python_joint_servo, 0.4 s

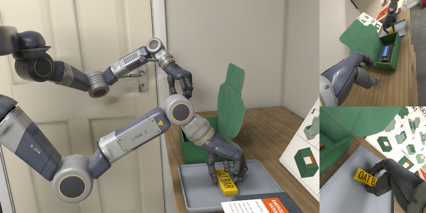R joints -5 44 0 71 -4 -76 6, 660 -151 840, 3 0 -100, 100 -1 3, 31, tips 15 18 125, 24 63 126, 7 64 125, -10 40 62, -21 40 56. L joints 49 69 -51 70 87 -81 -42, 593 265 962, 11 -14 -98, -60 78 -18, 34, tips 15 -22 124, 24 -72 125, 7 -71 125, -10 -40 67, -21 -39 59. Torso joints 506. Base. Camera 472 -860 1247, 3 96 -27, 100 -5 -6
right.servo_j([-0.091, 0.776, -0.007, 1.235, -0.063, -1.332, 0.104])
right.gripper.move(0.031)
right.move_thumb(0.015, 0.018, 0.125)
right.move_index(0.024, 0.063, 0.126)
right.move_middle(0.007, 0.064, 0.125)
right.move_ring(-0.010, 0.040, 0.062)
right.move_little(-0.021, 0.040, 0.056)
left.servo_j([0.858, 1.202, -0.886, 1.225, 1.511, -1.414, -0.740])
left.gripper.move(0.034)
left.move_thumb(0.015, -0.022, 0.124)
left.move_index(0.024, -0.072, 0.125)
left.move_middle(0.007, -0.071, 0.125)
left.move_ring(-0.010, -0.040, 0.067)
left.move_little(-0.021, -0.039, 0.059)
torso.move(0.506)
base.move(0.000, 0.000, 0.000)

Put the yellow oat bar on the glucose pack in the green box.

right.servo_j([-0.091, 0.779, -0.008, 1.247, -0.064, -1.344, 0.103])
right.gripper.move(0.015)
right.move_thumb(0.016, 0.035, 0.122)
right.move_index(0.023, 0.054, 0.124)
right.move_middle(0.006, 0.058, 0.124)
right.move_ring(-0.010, 0.040, 0.058)
right.move_little(-0.021, 0.041, 0.053)
left.servo_j([0.858, 1.203, -0.886, 1.224, 1.511, -1.415, -0.740])
left.move_thumb(0.014, -0.022, 0.124)
left.move_middle(0.007, -0.072, 0.125)
left.move_ring(-0.010, -0.040, 0.066)
